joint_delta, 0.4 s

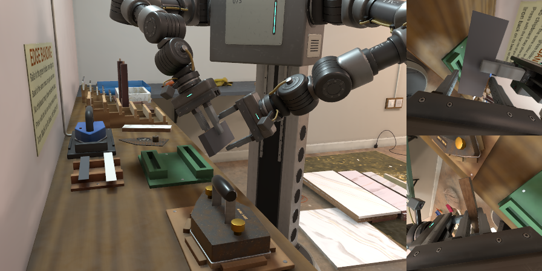R joints 90 2 -108 81 -42 15 -21, 502 114 149, -14 51 -85, 22 -82 -53, 16. L joints 75 52 -112 117 -7 -2 -26, 463 116 139, 22 -82 -53, 14 -51 85, 68. Torso joints 769. Camera 1179 590 367, -77 -58 -26, -60 80 1

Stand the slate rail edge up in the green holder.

R501502501503499499501484 L526544501527473518505500
